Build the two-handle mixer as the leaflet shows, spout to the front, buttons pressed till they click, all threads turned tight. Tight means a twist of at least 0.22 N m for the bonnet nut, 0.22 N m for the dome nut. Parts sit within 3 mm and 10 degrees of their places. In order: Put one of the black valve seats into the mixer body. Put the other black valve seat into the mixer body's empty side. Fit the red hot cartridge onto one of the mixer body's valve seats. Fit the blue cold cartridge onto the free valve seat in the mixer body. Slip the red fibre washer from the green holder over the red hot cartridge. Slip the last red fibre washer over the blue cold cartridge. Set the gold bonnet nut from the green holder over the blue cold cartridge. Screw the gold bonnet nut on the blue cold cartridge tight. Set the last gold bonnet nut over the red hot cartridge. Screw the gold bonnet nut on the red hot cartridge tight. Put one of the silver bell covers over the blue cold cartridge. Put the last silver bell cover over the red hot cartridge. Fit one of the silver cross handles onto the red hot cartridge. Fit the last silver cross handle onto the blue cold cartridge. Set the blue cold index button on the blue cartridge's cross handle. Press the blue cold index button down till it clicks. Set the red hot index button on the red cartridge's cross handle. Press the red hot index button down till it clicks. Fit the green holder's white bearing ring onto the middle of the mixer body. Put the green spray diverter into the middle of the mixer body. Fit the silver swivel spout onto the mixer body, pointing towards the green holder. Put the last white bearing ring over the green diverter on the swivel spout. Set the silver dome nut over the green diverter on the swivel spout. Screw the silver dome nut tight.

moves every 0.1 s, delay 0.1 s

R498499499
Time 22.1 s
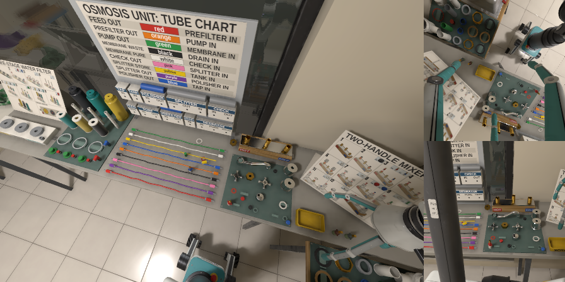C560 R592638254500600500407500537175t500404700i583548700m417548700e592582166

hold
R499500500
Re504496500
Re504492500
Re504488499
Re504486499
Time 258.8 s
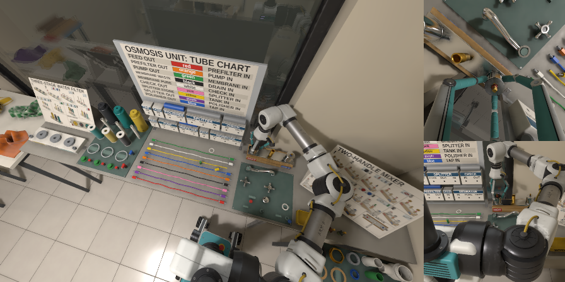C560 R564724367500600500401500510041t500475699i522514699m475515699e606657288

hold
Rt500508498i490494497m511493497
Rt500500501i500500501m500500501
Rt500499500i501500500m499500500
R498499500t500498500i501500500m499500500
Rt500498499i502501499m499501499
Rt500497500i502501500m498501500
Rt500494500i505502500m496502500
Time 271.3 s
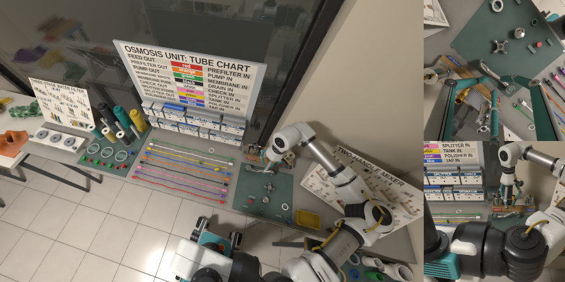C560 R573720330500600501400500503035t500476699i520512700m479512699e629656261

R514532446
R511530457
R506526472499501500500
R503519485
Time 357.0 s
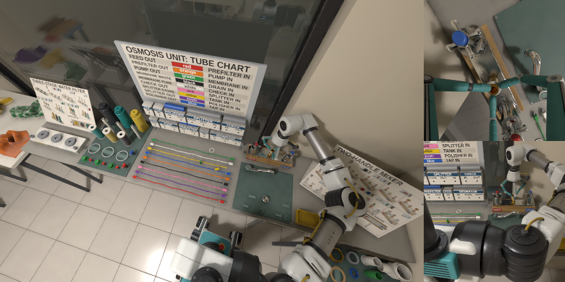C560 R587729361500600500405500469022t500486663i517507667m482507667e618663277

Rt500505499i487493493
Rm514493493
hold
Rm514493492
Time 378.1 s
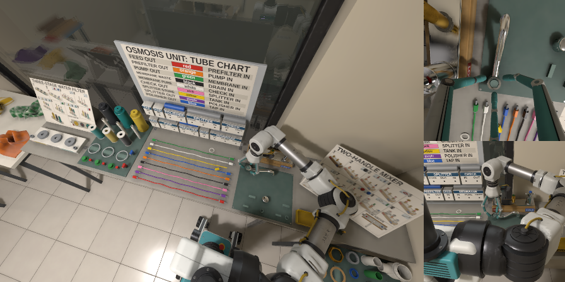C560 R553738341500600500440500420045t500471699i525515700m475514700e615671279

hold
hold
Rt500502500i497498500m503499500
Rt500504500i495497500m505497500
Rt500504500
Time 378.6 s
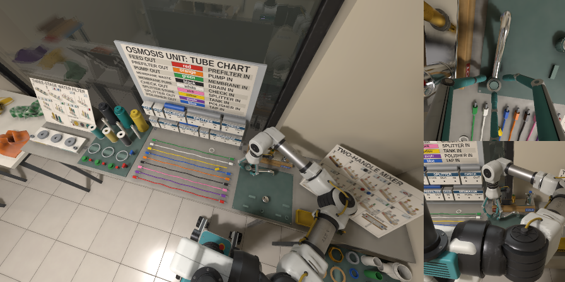C560 R553738341500600500440500420041t500473699i523513700m477513700e616671278

Rt500504500i495497500m504497500
Rt500504500i495497500m505497500
Rt500504500i495497500m501500500
Rt500504500i495497499
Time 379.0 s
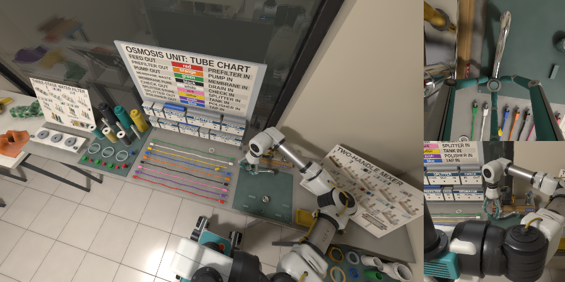C560 R553738341500600500440500420031t500477699i518511700m480511700e616671278

Rt500501500i497498499m503498499
Rt500512496i483490493m519489493
Rt500521493i472484488m530482488
Rt500524491i469482486m532481486
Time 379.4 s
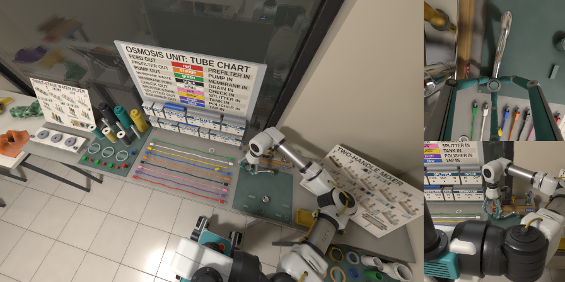C560 R553738341500600500440500420028t500479699i516510699m481511699e616671278

Ri469482486m532482486
Rt500523491i468482485m533481485
Rt500523491i467481484
Rt500524491i466481483m534479484
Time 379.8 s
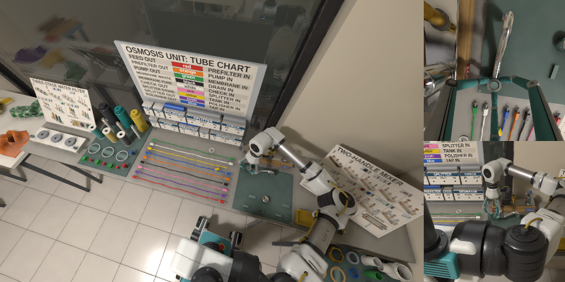C560 R553738341500600500440500420027t500481698i516510699m482511699e616671278

Ri465480483m535479483
Rt500525491m536479483
Rt500526491i464479482
Rt500526490i463479481m537478482
R498496500t500527490i462478480m538477481
R498491500t500528489i461478479m539477480
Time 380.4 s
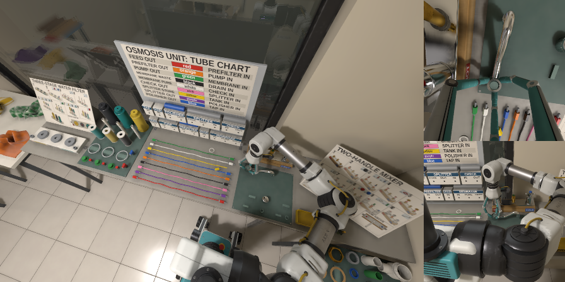C560 R553738341500600500440500420027t500481698i516510699m482511699e616671278

R498486500i460478479m540476480
R498482499t500530488i458476477m542475478
R498481499
R498481500
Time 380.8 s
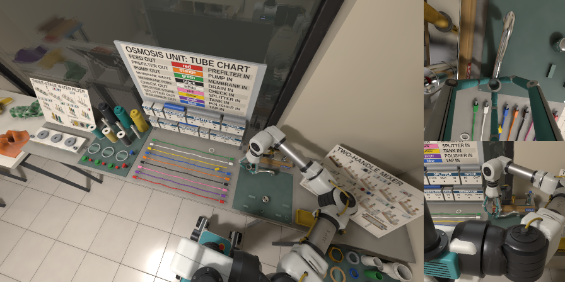C560 R553735341500600500440500420026t500481698i516510699m482511699e615669279

R498481500
R498481500500501500500
R500481500500505500500
R504482502500510499500
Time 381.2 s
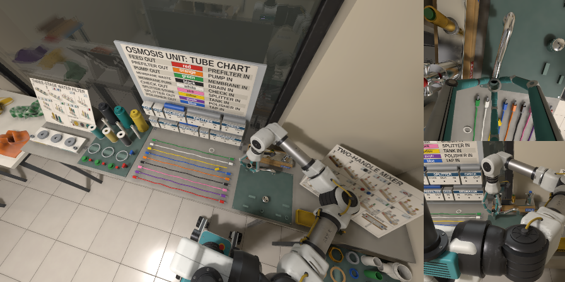C560 R553728341500600500439500421026t500481698i516510699m482510699e616667279

R509481505500516499500
R513481507500521499500
R517481509500524500500
R519482510500525500500
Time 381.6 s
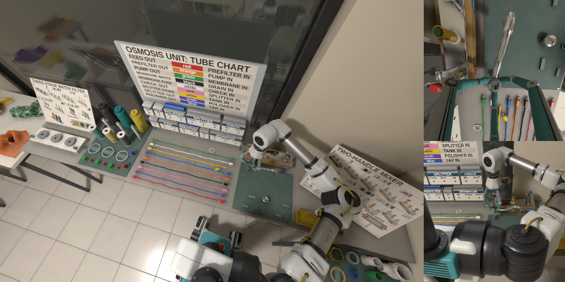C560 R557723343500600500424500435026t500481698i516510699m482510699e616664279

R521483512500525499500
R521484513500525499500
R522484513500526499500
R522485512500526499500
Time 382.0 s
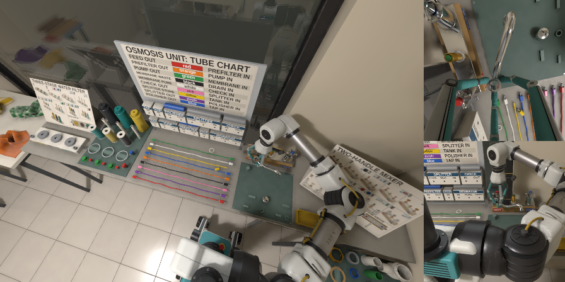C560 R564718347500600500409500459026t500481698i516510699m482510699e617661278

R523485512500526499500
R522486513500525499500
R522487513500525500500
R522488513500525500500i457476476m543476478
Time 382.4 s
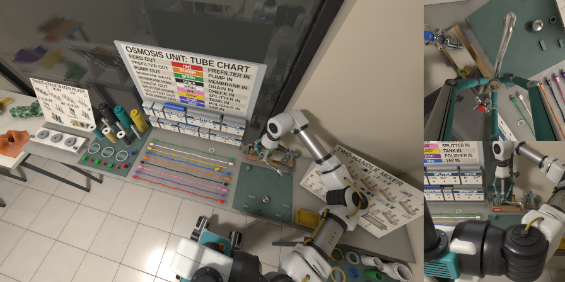C560 R572714352500600500401500487026t500481698i516510699m482510699e617659278

R522488512500525500500
R522489512500525499500
R521490512500525499500
R521492512500525499500
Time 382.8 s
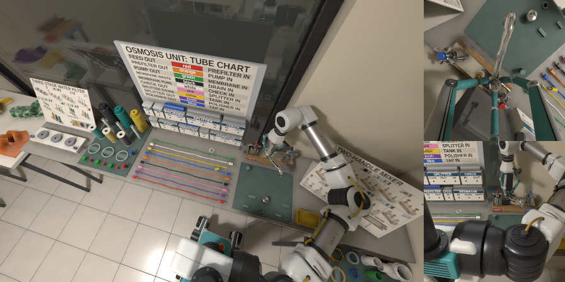C560 R579711356500600500401500515026t500481698i516510699m482511699e617657278

R519494511500525500500
R517496510500523500500
R513498507500520500500
R508500505500516500500
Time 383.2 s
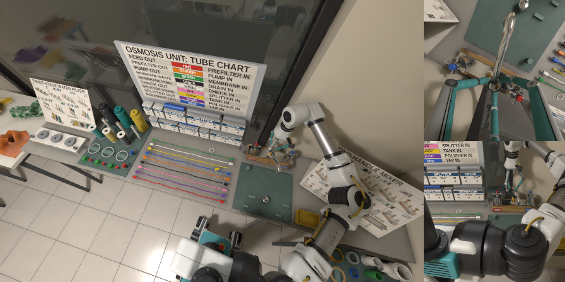C560 R585710359500600500409500541026t500481698i516510699m482511699e617657278

R505502503500511500500
R502506501500508500500
R500506500
hold
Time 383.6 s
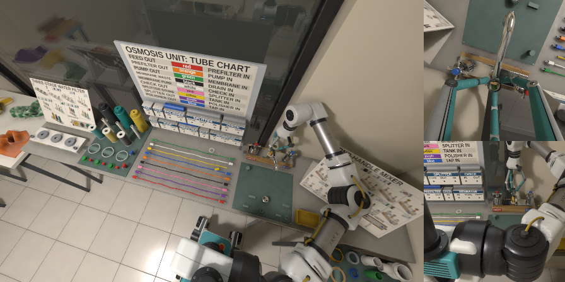C560 R587711360500600501413500550026t500481698i516510699m482511699e617657278

R499501499
hold
hold
hold
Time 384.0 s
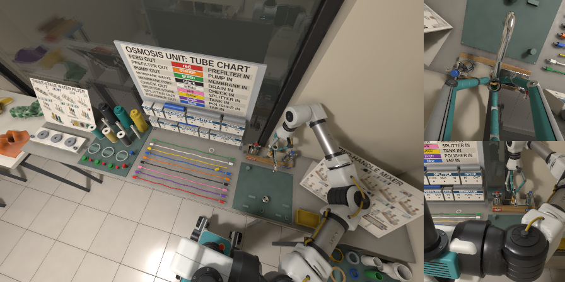C560 R587712360500600501414500551026t500481698i516510699m482511699e617658278

hold
R498500500499501500500
R498502500498502501500
R498504500
R499505500
R499505499
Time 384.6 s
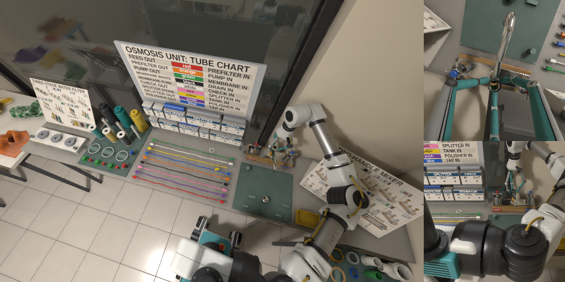C560 R587714360499600499415500552026t500481698i516510699m482511699e617659278

R499504499
R499503499
R499502499
R499503499
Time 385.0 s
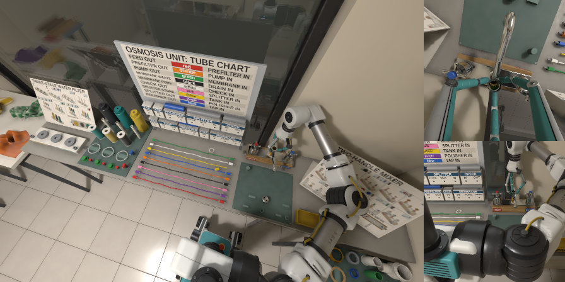C560 R587716360499600499415500552026t500481698i516510699m482511699e617659278

R499504499t500529489i456477476m543476478
R499506500
R499506500
R499506500
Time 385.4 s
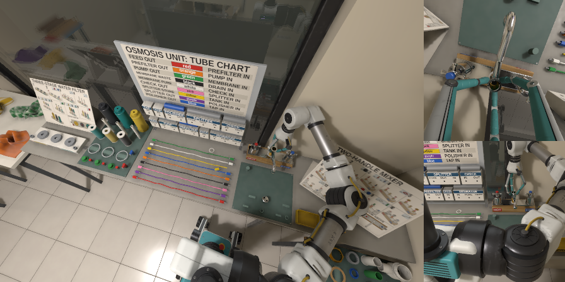C560 R587718360499600499415500552026t500481698i515510699m482511699e617660278

R498506499
R498506499
R499506499
R499506500
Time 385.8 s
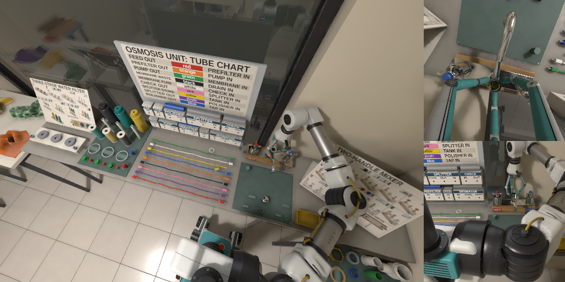C560 R587720360499600499415500552026t500481698i515510699m482511699e617662278

R499506499
R499506499
R499506499
R499506499
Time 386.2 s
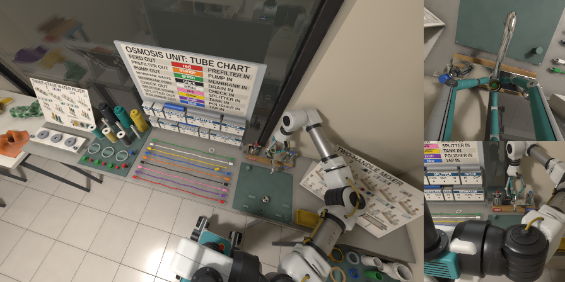C560 R587722360499600499415500552026t500481698i515510699m482511699e617663278

R499507499
R499507499i457475475m544478478
R499507499
R499506499
